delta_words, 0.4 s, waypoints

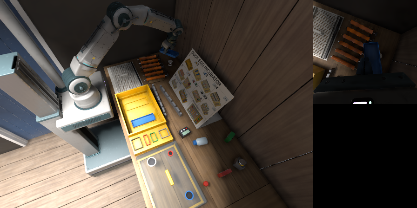R 66 700 922, -24 93 26, 67 -4 74, 2. Base. Camera 881, 0 83 55, 100 0 0

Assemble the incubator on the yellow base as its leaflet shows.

R left 72 down 15 near 132 tipnear 5 ccw 24 tipright 1 close 2 B500500500
